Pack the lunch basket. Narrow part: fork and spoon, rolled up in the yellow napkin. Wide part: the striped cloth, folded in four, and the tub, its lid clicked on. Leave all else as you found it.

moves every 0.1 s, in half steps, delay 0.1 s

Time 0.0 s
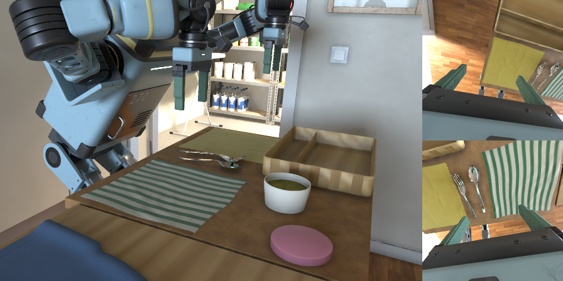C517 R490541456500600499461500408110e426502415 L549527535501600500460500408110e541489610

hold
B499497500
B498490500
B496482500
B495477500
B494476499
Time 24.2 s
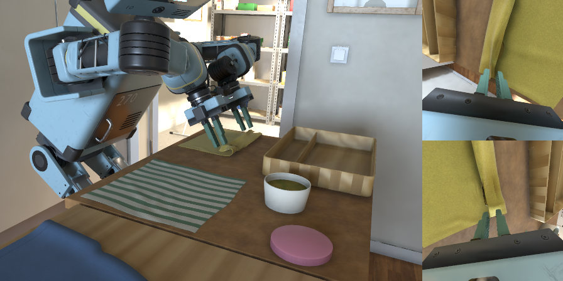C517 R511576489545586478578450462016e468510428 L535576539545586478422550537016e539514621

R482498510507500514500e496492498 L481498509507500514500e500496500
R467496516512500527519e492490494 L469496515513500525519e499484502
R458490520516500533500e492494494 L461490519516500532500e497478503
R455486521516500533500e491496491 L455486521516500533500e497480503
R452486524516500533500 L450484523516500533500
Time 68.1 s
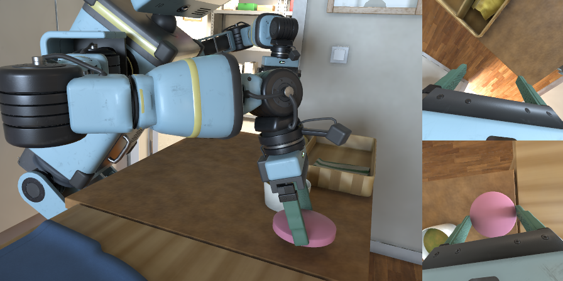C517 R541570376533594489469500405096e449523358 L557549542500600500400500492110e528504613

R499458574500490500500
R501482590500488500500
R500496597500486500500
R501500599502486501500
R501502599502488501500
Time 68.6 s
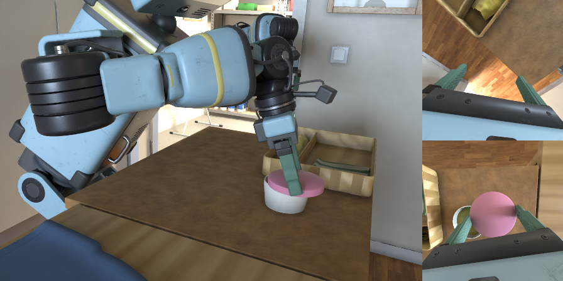C517 R541561398534594492479500402096e457520359 L557549543500600500400500492110e529504613

R500502592500488500500e553488515
R500500559500492500500
hold
hold
hold
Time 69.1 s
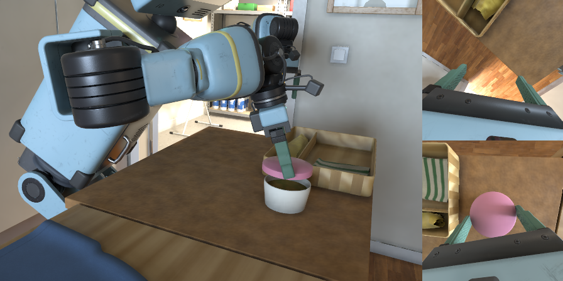C517 R541562413534594495485500401096e467518362 L557549543500600500400500492110e529504613

hold
hold
R497506501499500488500
R496510500497500477500
R493512501495500472500
R495512502496500474500
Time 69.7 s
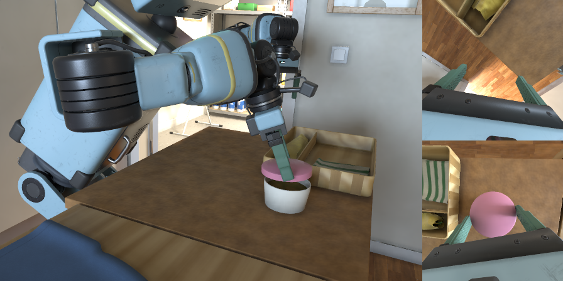C517 R541563413539592494485500401096e464519361 L557549543500600500400500492110e529504613

R497516501498500484500
R500518500
R507512499
R513504499
R514500498
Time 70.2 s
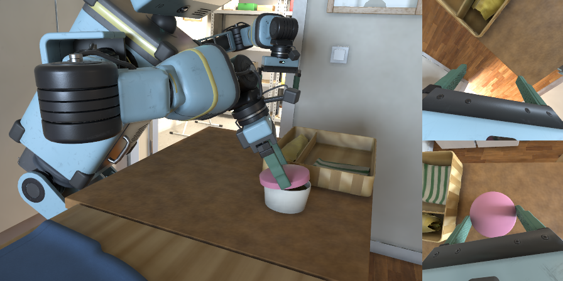C517 R540566413553585492485500401096e460522360 L557549543500600500400500492110e529504613

R514502498499500502500
R510506498501500513500
R504512500504500526500
R500518500505500528500
R498520499503500523500
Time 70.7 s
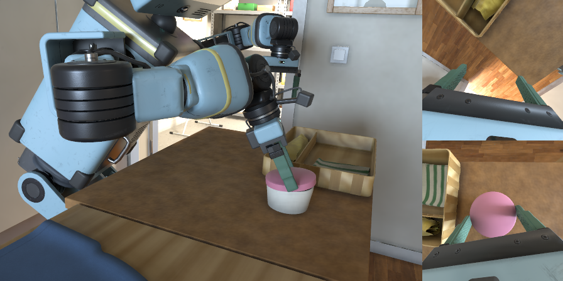C517 R543568413544590494485500401096e465522361 L557549543500600500400500492110e529504613

R498512499501500512500
R497506501500500504500
hold
hold
R500514500501500503500e502496501
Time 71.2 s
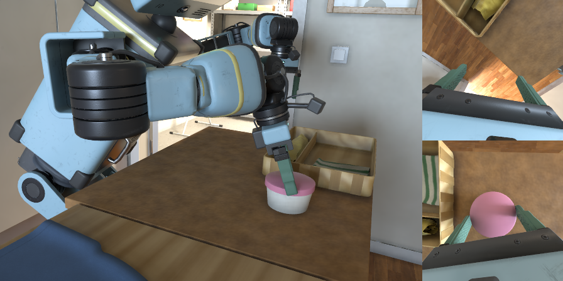C517 R543570413535594495485500401096e468522362 L557549543500600500400500492110e529504613

R500522500500500504500
R498528499499500506500
R498536499501500507500
hold
hold
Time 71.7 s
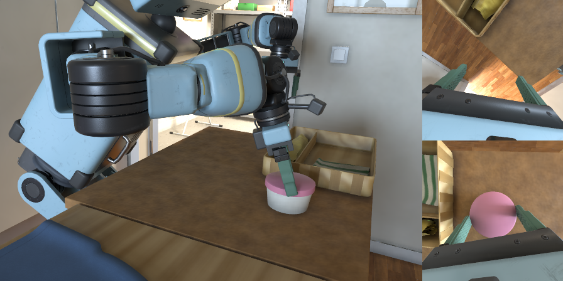C517 R543570413534594495485500401097e469521363 L556549543500600500400500492110e529504613

hold
R498514499500498504500
R498498499501498503500
R498482499500500500500
R500466500501500498500
R501460503
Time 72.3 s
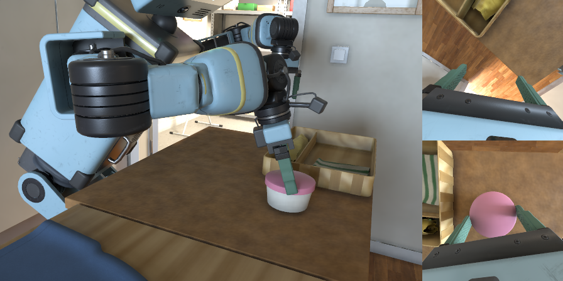C517 R543569413533594495485500401096e469521363 L557549542500600500400500492110e529505613

R500464500
R500476500
R500490500
hold
hold
hold
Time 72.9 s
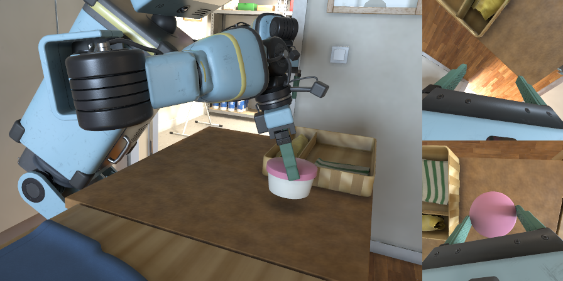C517 R543562413534594495486500401096e469519363 L557549543500600500400500492110e529504613

R509460513
R521428531500498500500e537464519
R541440560498494499500e564462533
R555476582498492499500e582474546
R562498592500492500500e591490556
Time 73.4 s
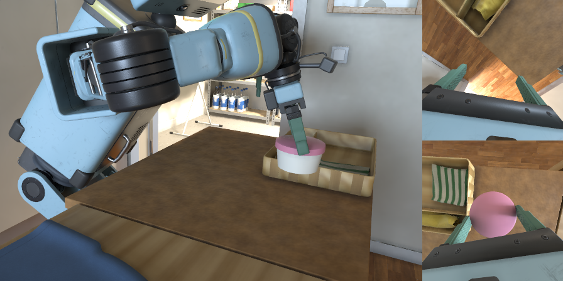C517 R549552422534594496488500401096e476513367 L557549543500600500400500492110e528504613

R564496592501492498500e586488563
R563498594501492498500e582488570
R561498593501492498500e576492574
R562498592500492500500e570494578 Le497494501
R564498592500492500500e564494582
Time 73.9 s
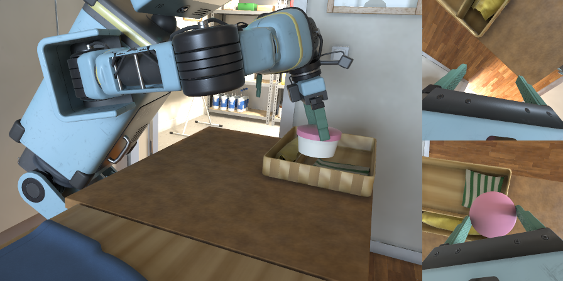C517 R566552447534594498496500400096e499510384 L557549543500600500400500492110e529504613

R564498592501492498500e560498586
R562500592501490498500e554500590
R562500592501490498500e548500594
R562498592499492497500e541498600
R564500592499492497500e537502609
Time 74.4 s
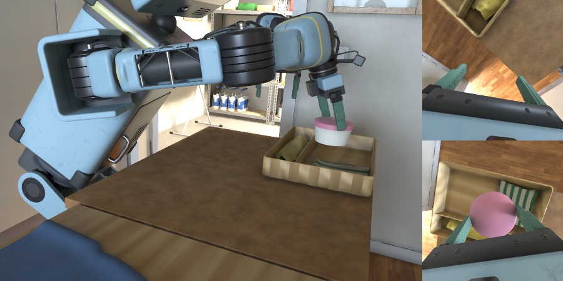C517 R583552472534594501504500400096e515510408 L557549542500600500400500492110e528503613

R559508588501492498500e530508608
R544530564501494498500e518518576
R527550536e511524544
R512560512
R504558502
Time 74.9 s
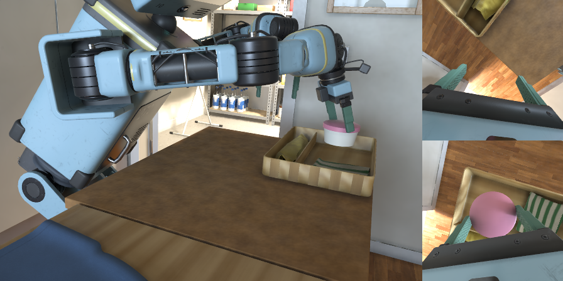C517 R594559489534594503508500400096e522513431 L557549543500600500400500492110e528503613

R499552497
R499536497
R500516500
hold
hold
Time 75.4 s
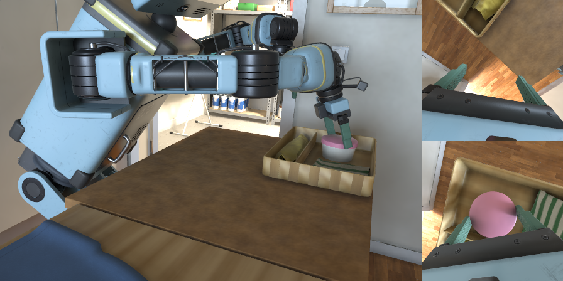C517 R594569489535594503508500400096e522519431 L557549542500600500400500492110e528503613

R500500500500500500514
hold
hold
hold
hold
R498480499
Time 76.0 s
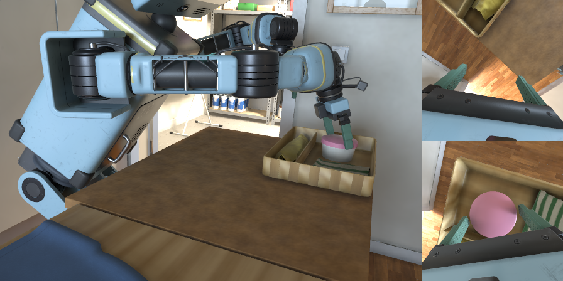C517 R594569489534594503508500400110e522519431 L557549543500600500400500492110e528503614

R495448498
R479428493499500502500
R458430486498504504500e491454472
R434446477496508505500e484456453
R413464469495510506500
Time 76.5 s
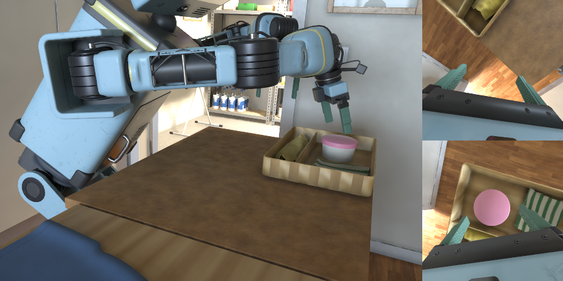C517 R590556488534594502507500400110e521512428 L557549543500600500400500492110e528503613

R399476466495510506500
R396478462495510506500
R396480462494512508500e475474445
R396478464494512508500
R396478464494512508500
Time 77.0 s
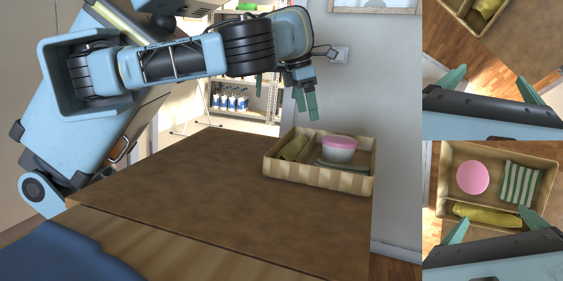C517 R567549479530595496499496400110e515505412 L557549542500600500400500492110e528503613

R397478465496512509500
R423484472497508507500
R465494486
hold
hold
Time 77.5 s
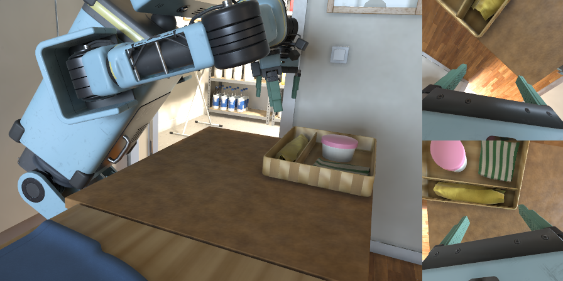C517 R543544471524596489491492401110e510501403 L557549542500600500400500492110e528503613

R499500502
hold
R500500500
hold
hold
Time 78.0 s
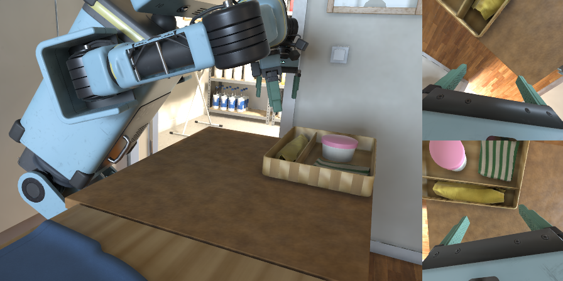C517 R543544471524597489491491401110e510501403 L557549543500600500400500492110e528503613

hold
hold
hold
hold
hold
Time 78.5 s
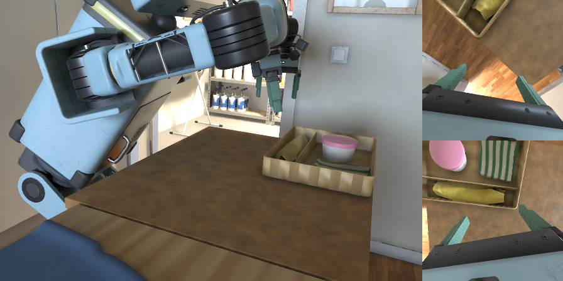C517 R543544471523597489491491401110e510501403 L557549543500600500400500492110e528503613

done
